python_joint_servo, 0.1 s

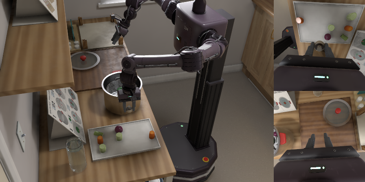R joints 115 92 -104 136 -78 -19 -39, 436 -350 245, 53 -9 -85, -17 -99 0, 31. L joints 111 35 -120 87 -73 17 39, 546 222 178, 0 0 -100, 98 -19 0, 35. Torso joints 811. Base. Camera 943 1296 1263, -29 -71 -64, -93 37 1
right.servo_j([2.000, 1.597, -1.817, 2.366, -1.362, -0.332, -0.673])
right.gripper.move(0.031)
left.servo_j([1.932, 0.619, -2.098, 1.510, -1.275, 0.303, 0.674])
left.gripper.move(0.035)
torso.move(0.811)
base.move(0.000, 0.000, 0.000)

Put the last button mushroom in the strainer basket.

right.servo_j([2.000, 1.598, -1.817, 2.366, -1.361, -0.332, -0.674])
left.servo_j([1.938, 0.545, -2.051, 1.582, -1.283, 0.303, 0.719])
left.gripper.move(0.000)
